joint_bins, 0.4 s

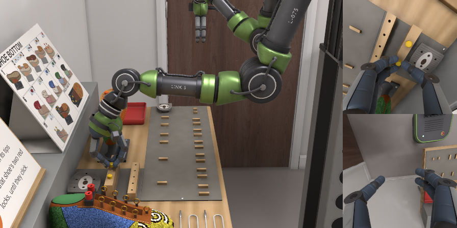R joints 42 -5 132 -30 -98 -142, 306 -491 243, 0 0 -100, 3 100 0, 65, tips 0 -41 145, 12 41 147, -12 40 147. L joints -3 12 83 -17 -61 -151, 598 215 74, -4 -2 -100, 93 36 -4, 4, tips 0 11 145, 12 -11 146, -12 -9 147. Torso joints 780. Base. Camera 424 1307 710, 0 -91 -41, -100 1 -1

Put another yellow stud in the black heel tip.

128 128 128 128 128 128 131 128 128 128 128 128 128 128 128 128 128 129 151 131 105 121 0 128 128 128 128 128 128 128 128 128 128 128 128 128
